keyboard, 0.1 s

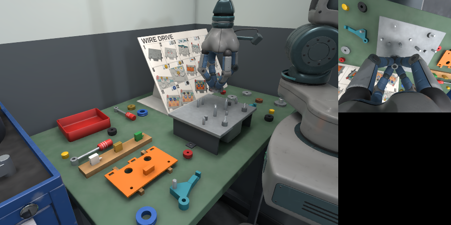R 146 213 627, -1 100 1, -97 0 -24, 13, tips 0 -16 157, 16 0 157, 0 16 157, -16 0 157. Base. Camera 364, -1 45 89, 100 1 0

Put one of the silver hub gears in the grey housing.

> a5 f1 s21 e4 x13
